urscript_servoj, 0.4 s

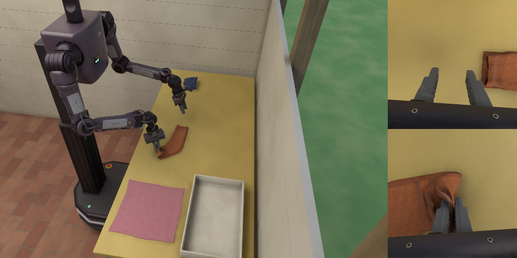R joints 8 13 -51 79 13 -75 96, 421 -88 28, 22 -21 -95, -84 -53 -7, 7. L joints 3 13 -4 84 -30 -65 33, 516 235 89, 30 -2 -95, -6 -100 0, 40. Torso joints 930. Base. Camera 780 -1223 1280, -10 73 -68, 99 16 3
servoj([0.1377, 0.2242, -0.8847, 1.3729, 0.2211, -1.3032, 1.6813]) # right
rq_move(238) # right
servoj([0.0578, 0.2205, -0.0781, 1.4646, -0.5309, -1.1420, 0.5676]) # left
rq_move(162) # left
set_torso([0.930])
set_base([0.000, 0.000, 0.0000])

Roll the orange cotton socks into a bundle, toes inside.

servoj([0.2609, 0.1120, -0.8538, 1.2852, 0.1963, -1.4420, 1.6383]) # right
rq_move(242) # right
set_base([0.000, 0.000, 0.0001])
